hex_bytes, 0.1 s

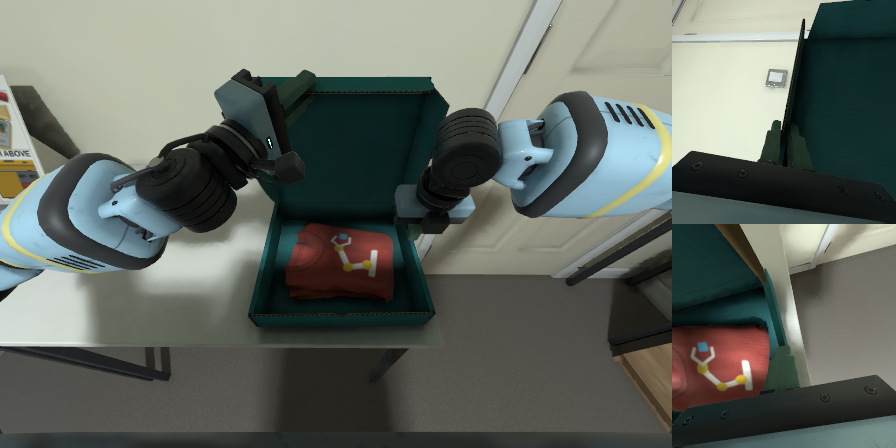R 154 348 281, 0 99 17, 100 0 0, 0. L -42 110 353, 56 -25 79, -1 95 31, 10. Base. Head 0 49. Camera 423, 0 75 66, 100 0 0

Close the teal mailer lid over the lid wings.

800800800800800800FFF8087E78007877FC799D06800800800800800
